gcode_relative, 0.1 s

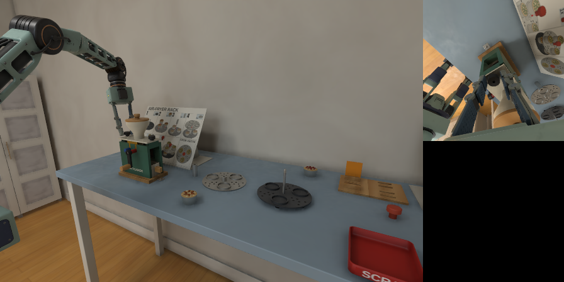R 585 69 193, -12 -23 -97, 91 -41 -1, 34. Base. Camera -80 -693 373, 86 45 -25, 46 -89 -2

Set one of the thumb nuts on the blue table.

G91 G1 X0.8 Y-0.8 Z-0.3 A-0.4 B0.0 C-10.5 S28.2
